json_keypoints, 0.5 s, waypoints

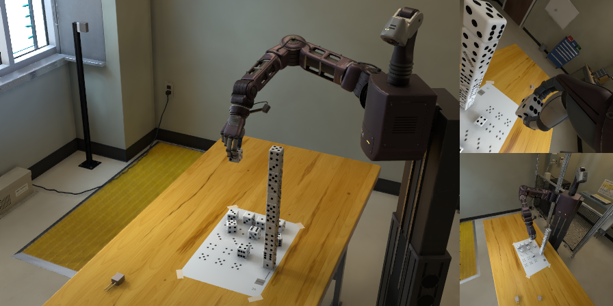R 504 -104 389, 1 1 -100, 45 89 1, 33, tips 12 15 104, 20 61 105, 5 61 105, -8 36 47, -18 35 43. Base. Camera 661 1537 1261, -7 -88 -47, -100 7 2
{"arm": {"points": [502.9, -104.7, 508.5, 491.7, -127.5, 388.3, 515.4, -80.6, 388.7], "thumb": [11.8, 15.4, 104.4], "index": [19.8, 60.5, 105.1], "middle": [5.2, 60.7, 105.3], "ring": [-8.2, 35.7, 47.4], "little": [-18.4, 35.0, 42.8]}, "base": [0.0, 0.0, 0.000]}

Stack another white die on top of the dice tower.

{"arm": {"points": [433.4, -48.3, 614.9, 424.6, -64.7, 494.9, 442.3, -31.4, 495.0], "thumb": [12.7, 31.4, 101.4], "index": [18.9, 53.0, 103.5], "middle": [4.7, 53.6, 103.2], "ring": [-8.3, 35.4, 47.6], "little": [-18.2, 35.0, 42.8]}}
